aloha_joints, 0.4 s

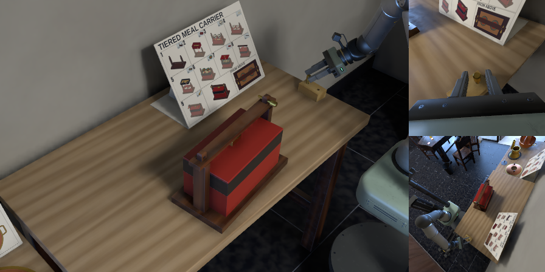R joints 5 25 -26 127 86 64 36, 508 -41 848, 53 63 -57, 77 -64 0, 34. Torso joints 384. Base. Camera -253 1242 1849, 53 -52 -67, -69 -72 1
[0.087, 0.434, -0.445, 2.220, 1.494, 1.110, 0.623, 0.31, 0.384, 0.000, 0.000, 0.000]

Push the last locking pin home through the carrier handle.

[0.087, 0.435, -0.445, 2.220, 1.494, 1.110, 0.623, 0.00, 0.384, 0.000, 0.000, 0.000]
